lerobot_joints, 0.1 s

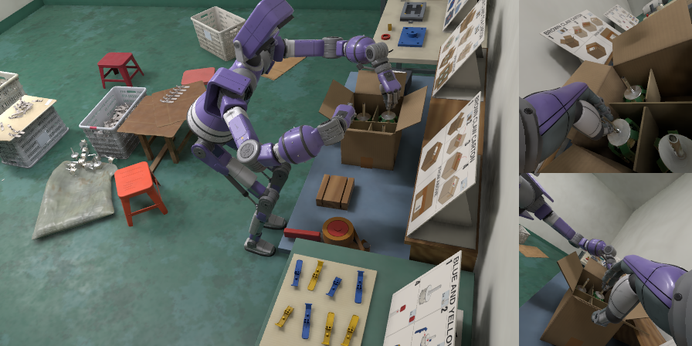R joints 100 57 -44 80 135 -81 -60, 533 -209 289, 5 53 -85, 9 84 53, 62, tips 15 9 124, 24 85 125, 6 85 125, -10 41 66. L joints 107 33 -61 80 79 -64 -9, 649 67 183, 9 -10 -99, -63 76 -13, 1, tips 15 -36 124, 24 -54 125, 6 -51 125, -10 -43 56. Torso joints 337. Base. Camera 844 -1530 1326, -34 66 -67, 93 34 -14
{"right_j1.pos": 100.3, "right_j2.pos": 56.6, "right_j3.pos": -43.7, "right_j4.pos": 80.1, "right_j5.pos": 134.5, "right_j6.pos": -81.4, "right_j7.pos": -59.8, "right_grip.pos": 64, "right_thumb_x.pos": 15.4, "right_thumb_y.pos": 8.6, "right_thumb_z.pos": 124.3, "right_index_x.pos": 24.0, "right_index_y.pos": 85.4, "right_index_z.pos": 125.2, "right_middle_x.pos": 6.1, "right_middle_y.pos": 85.1, "right_middle_z.pos": 125.2, "right_ring_x.pos": -9.9, "right_ring_y.pos": 40.6, "right_ring_z.pos": 65.7, "left_j1.pos": 107.3, "left_j2.pos": 32.5, "left_j3.pos": -60.6, "left_j4.pos": 80.3, "left_j5.pos": 79.4, "left_j6.pos": -63.8, "left_j7.pos": -9.2, "left_grip.pos": 1, "left_thumb_x.pos": 15.1, "left_thumb_y.pos": -36.2, "left_thumb_z.pos": 123.9, "left_index_x.pos": 23.6, "left_index_y.pos": -53.8, "left_index_z.pos": 124.9, "left_middle_x.pos": 6.4, "left_middle_y.pos": -51.1, "left_middle_z.pos": 125.3, "left_ring_x.pos": -10.0, "left_ring_y.pos": -42.8, "left_ring_z.pos": 56.1, "t1.pos": 337.5, "forward.pos": 0.0, "left.pos": 0.0, "turn_left.pos": 0.0}

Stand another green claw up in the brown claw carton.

{"right_j1.pos": 100.3, "right_j2.pos": 56.6, "right_j3.pos": -43.7, "right_j4.pos": 80.1, "right_j5.pos": 134.5, "right_j6.pos": -81.4, "right_j7.pos": -59.8, "right_grip.pos": 64, "right_thumb_x.pos": 15.4, "right_thumb_y.pos": 8.5, "right_thumb_z.pos": 124.3, "right_index_x.pos": 24.0, "right_index_y.pos": 85.2, "right_index_z.pos": 125.2, "right_middle_x.pos": 6.1, "right_middle_y.pos": 85.2, "right_middle_z.pos": 125.1, "right_ring_x.pos": -9.9, "right_ring_y.pos": 40.6, "right_ring_z.pos": 65.8, "left_j1.pos": 105.6, "left_j2.pos": 32.5, "left_j3.pos": -60.8, "left_j4.pos": 80.4, "left_j5.pos": 78.6, "left_j6.pos": -62.3, "left_j7.pos": -9.7, "left_grip.pos": 0, "left_thumb_x.pos": 14.8, "left_thumb_y.pos": -46.1, "left_thumb_z.pos": 120.6, "left_index_x.pos": 22.5, "left_index_y.pos": -49.2, "left_index_z.pos": 123.9, "left_middle_x.pos": 5.8, "left_middle_y.pos": -45.4, "left_middle_z.pos": 122.4, "left_ring_x.pos": -10.0, "left_ring_y.pos": -42.1, "left_ring_z.pos": 56.7, "t1.pos": 337.6, "forward.pos": -0.1, "left.pos": 0.1, "turn_left.pos": 0.0}
